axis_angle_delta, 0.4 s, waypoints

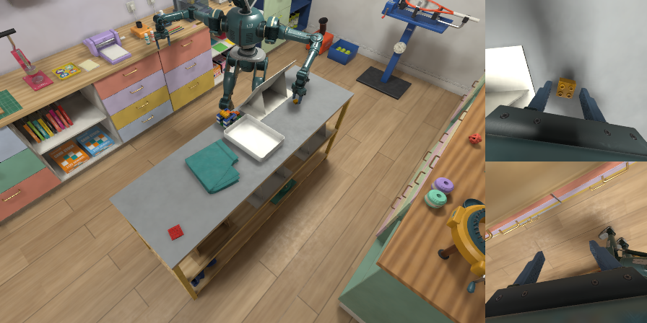R 105 -669 908, 1 -1 -100, -78 63 -1, 86. L 383 491 827, -1 -1 -100, 71 70 -1, 54. Base. Camera 1977 513 2114, -58 -16 -80, -27 96 1

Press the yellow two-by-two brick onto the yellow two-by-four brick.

right position: 0.0 0.0 0.0
left position: 0.0 0.0 -0.5; rotation: 0.11 -0.99 -0.02 0.1
base: 0.0 0.0 0.0
